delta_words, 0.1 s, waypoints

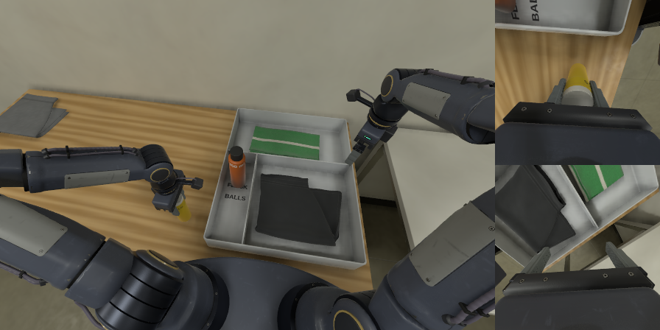R 328 506 417, 1 100 10, 64 -8 77, 110. L -215 643 299, 0 100 0, -18 0 -98, 45. Base. Head 8 55. Camera 777, 0 82 57, 100 0 0

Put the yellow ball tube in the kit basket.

R right 0 L up 7 tipright 1 close 6 B500499500 E499500
